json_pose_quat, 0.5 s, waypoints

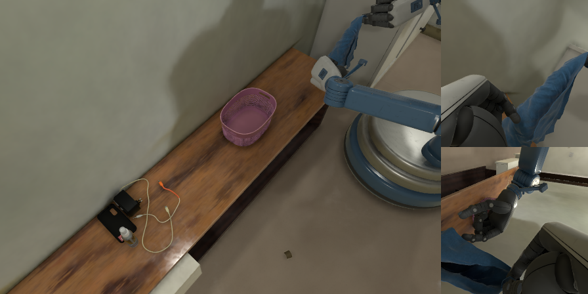R 335 336 361, 81 31 -50, -37 93 -1, 0, tips 22 55 178, 23 75 179, 9 64 89, -15 61 80, -31 59 72. L 287 424 189, 18 -83 -53, -98 -21 0, 23, tips 22 -35 177, 28 -100 179, 1 -59 102, -16 -57 94, -31 -55 85. Camera -334 1273 1038, 49 -24 -84, -45 -89 -1
{"right": {"position": [0.335, 0.336, 0.361], "rotation": [0.494, -0.166, 0.849, 0.088], "gripper": 0.000, "thumb": [0.022, 0.055, 0.178], "index": [0.023, 0.075, 0.179], "middle": [0.009, 0.064, 0.089], "ring": [-0.015, 0.061, 0.080], "little": [-0.031, 0.059, 0.072]}, "left": {"position": [0.287, 0.424, 0.189], "rotation": [0.305, 0.679, -0.551, 0.379], "gripper": 0.023, "thumb": [0.022, -0.035, 0.177], "index": [0.028, -0.100, 0.179], "middle": [0.001, -0.059, 0.102], "ring": [-0.016, -0.057, 0.094], "little": [-0.031, -0.055, 0.085]}}

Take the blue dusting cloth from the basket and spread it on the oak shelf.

{"right": {"position": [0.336, 0.335, 0.361], "thumb": [0.024, 0.082, 0.168], "index": [0.028, 0.048, 0.168], "ring": [-0.015, 0.061, 0.079], "little": [-0.030, 0.059, 0.073]}, "left": {"position": [0.282, 0.400, 0.184], "gripper": 0.012, "thumb": [0.021, -0.043, 0.177], "index": [0.026, -0.094, 0.178], "middle": [0.000, -0.061, 0.105], "ring": [-0.016, -0.058, 0.093], "little": [-0.030, -0.055, 0.085]}}
